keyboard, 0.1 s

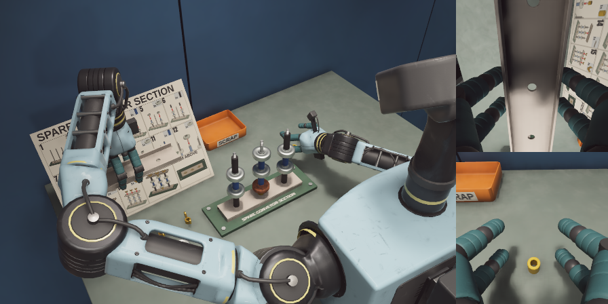R 171 878 1019, -47 44 77, 86 0 52, 53, tips 19 -35 131, 19 34 131, -19 34 131, -19 -34 131. L -248 665 669, 0 100 0, -52 0 85, 50, tips 18 33 131, 19 -33 131, -19 -33 131, -19 33 131. Base. Camera 941, -2 68 74, 100 4 0

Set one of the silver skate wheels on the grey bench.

R> a5 r22 s6 z5 L> x15
